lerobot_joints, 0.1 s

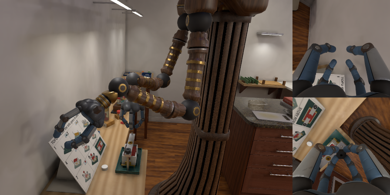R joints -33 20 -30 91 10 -108 -115, 409 243 1086, 0 0 -100, -100 1 0, 28, tips 0 -23 178, 23 0 178, 0 24 178, -24 0 178. L joints -81 -13 116 113 0 -63 -150, 608 719 1258, 61 56 -55, 20 56 80, 54, tips 0 37 178, 37 0 179, 0 -37 179, -37 0 178. Torso joints 712. Base. Camera 293 1374 1659, 3 -94 -33, -100 -5 4
{"right_j1.pos": -32.8, "right_j2.pos": 19.7, "right_j3.pos": -30.0, "right_j4.pos": 91.1, "right_j5.pos": 10.1, "right_j6.pos": -107.7, "right_j7.pos": -115.0, "right_grip.pos": 14, "right_thumb_x.pos": 0.0, "right_thumb_y.pos": -23.2, "right_thumb_z.pos": 177.7, "right_index_x.pos": 23.1, "right_index_y.pos": -0.4, "right_index_z.pos": 177.8, "right_middle_x.pos": -0.2, "right_middle_y.pos": 24.4, "right_middle_z.pos": 177.6, "right_ring_x.pos": -24.4, "right_ring_y.pos": -0.4, "right_ring_z.pos": 177.6, "left_j1.pos": -81.5, "left_j2.pos": -13.2, "left_j3.pos": 115.8, "left_j4.pos": 112.9, "left_j5.pos": 0.3, "left_j6.pos": -62.9, "left_j7.pos": -150.1, "left_grip.pos": 27, "left_thumb_x.pos": 0.0, "left_thumb_y.pos": 36.6, "left_thumb_z.pos": 178.5, "left_index_x.pos": 36.8, "left_index_y.pos": -0.3, "left_index_z.pos": 178.6, "left_middle_x.pos": 0.2, "left_middle_y.pos": -36.7, "left_middle_z.pos": 178.6, "left_ring_x.pos": -36.7, "left_ring_y.pos": -0.2, "left_ring_z.pos": 178.4, "t1.pos": 712.3, "forward.pos": 0.0, "left.pos": 0.0, "turn_left.pos": 0.0}

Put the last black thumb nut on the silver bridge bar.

{"right_j1.pos": -32.6, "right_j2.pos": 19.2, "right_j3.pos": -30.1, "right_j4.pos": 90.6, "right_j5.pos": 9.9, "right_j6.pos": -106.8, "right_j7.pos": -115.3, "right_grip.pos": 7, "right_thumb_x.pos": 1.0, "right_thumb_y.pos": -17.2, "right_thumb_z.pos": 174.6, "right_index_x.pos": 13.5, "right_index_y.pos": -0.2, "right_index_z.pos": 173.2, "right_middle_x.pos": 0.2, "right_middle_y.pos": 14.4, "right_middle_z.pos": 172.6, "right_ring_x.pos": -15.3, "right_ring_y.pos": -0.2, "right_ring_z.pos": 173.6, "left_j1.pos": -81.5, "left_j2.pos": -13.2, "left_j3.pos": 115.8, "left_j4.pos": 112.9, "left_j5.pos": 0.3, "left_j6.pos": -62.9, "left_j7.pos": -150.1, "left_grip.pos": 28, "left_thumb_x.pos": 0.0, "left_thumb_y.pos": 35.9, "left_thumb_z.pos": 178.6, "left_index_x.pos": 36.1, "left_index_y.pos": -0.8, "left_index_z.pos": 178.9, "left_middle_x.pos": -0.2, "left_middle_y.pos": -36.5, "left_middle_z.pos": 178.7, "left_ring_x.pos": -36.0, "left_ring_y.pos": 0.4, "left_ring_z.pos": 178.2, "t1.pos": 712.3, "forward.pos": 0.0, "left.pos": -0.1, "turn_left.pos": 0.0}
